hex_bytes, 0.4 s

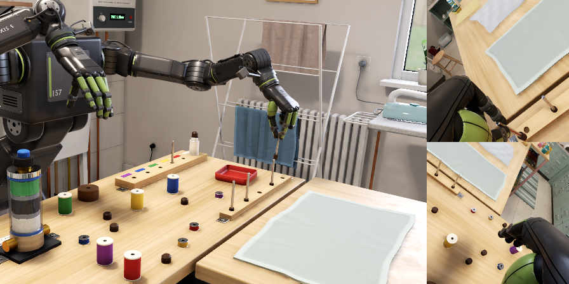R -267 236 1090, 0 100 0, 85 0 -53, 96, tips 15 -12 123, 21 106 124, 4 106 125, -13 107 122, -28 104 102. L 210 335 1350, 1 100 -1, -80 1 60, 0, tips 15 -37 124, 16 -53 126, 7 -45 67, -10 -41 60, -21 -41 54. Base. Camera 476, 2 26 96, 100 -6 0

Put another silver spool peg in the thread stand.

8027FA7FD800800800000800800800800800800800800800800800800800800800943C0F6E5826832ACEFFF800800800800800800800800800800800800800800800800800800
